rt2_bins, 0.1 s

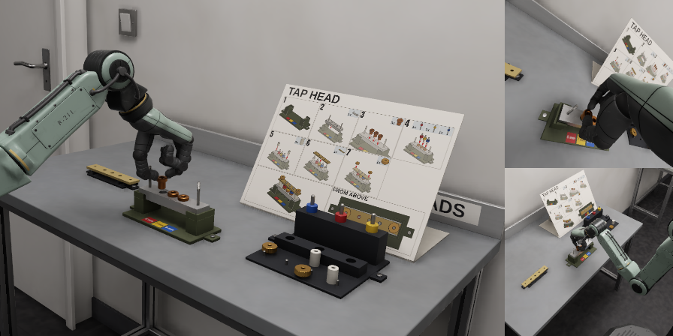R 582 20 86, 0 0 -100, 99 -15 0, 7, tips 23 36 129, 24 72 131, 8 54 76, -13 52 67. Camera -70 -858 453, 69 66 -29, 71 -71 6

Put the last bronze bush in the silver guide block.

0 128 128 128 128 128 128 255 128 128 128 128 128 128 128 128 128 128 128 128
